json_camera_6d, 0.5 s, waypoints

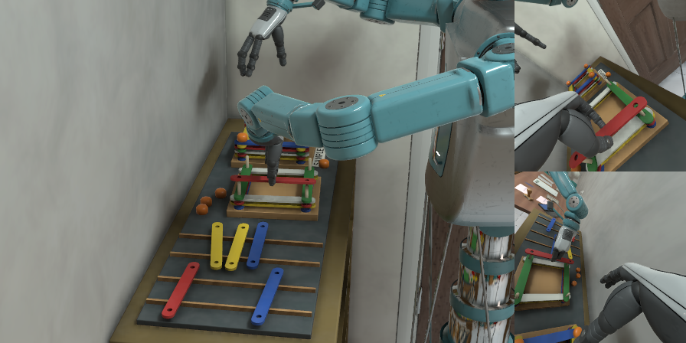R 19 -249 1906, 0 91 41, -73 28 -62, 96, tips 15 -12 123, 21 106 124, 4 106 125. L 34 11 1762, 1 92 40, -12 40 -91, 8, tips 15 -31 124, 16 -63 125, 7 -45 63. Base. Camera 834, -1 -91 -41
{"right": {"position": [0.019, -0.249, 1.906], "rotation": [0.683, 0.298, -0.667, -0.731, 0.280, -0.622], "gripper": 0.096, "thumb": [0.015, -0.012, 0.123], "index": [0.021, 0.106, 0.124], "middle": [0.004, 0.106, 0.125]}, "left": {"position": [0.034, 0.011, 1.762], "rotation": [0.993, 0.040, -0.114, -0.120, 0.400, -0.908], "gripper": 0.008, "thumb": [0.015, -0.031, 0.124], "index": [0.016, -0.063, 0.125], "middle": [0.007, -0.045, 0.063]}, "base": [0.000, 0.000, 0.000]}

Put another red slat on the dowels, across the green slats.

{"right": {"position": [0.019, -0.249, 1.906], "rotation": [0.683, 0.298, -0.667, -0.731, 0.280, -0.622], "gripper": 0.096, "thumb": [0.015, -0.012, 0.123], "index": [0.021, 0.106, 0.124], "middle": [0.004, 0.106, 0.125]}, "left": {"position": [0.034, 0.022, 1.767], "rotation": [0.993, 0.040, -0.107, -0.114, 0.405, -0.907], "gripper": 0.000, "thumb": [0.017, -0.045, 0.120], "index": [0.018, -0.049, 0.121], "middle": [0.007, -0.045, 0.063]}, "base": [0.000, 0.000, 0.000]}
